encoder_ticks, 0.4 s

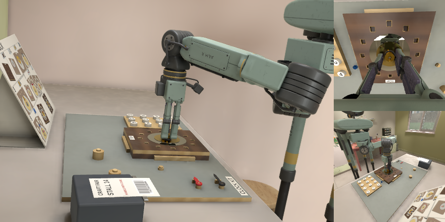R joints -66 102 75 123 72 96 122, 611 19 63, 0 0 -100, 2 100 0, 31. Torso joints 618. Base. Camera 890 1080 383, -24 -94 -24, -97 22 11
1293,3205,2897,3445,2865,3141,3437,31,618,0,0,2048

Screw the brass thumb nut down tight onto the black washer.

1272,3287,2939,3443,2820,3060,2839,0,618,0,0,2048
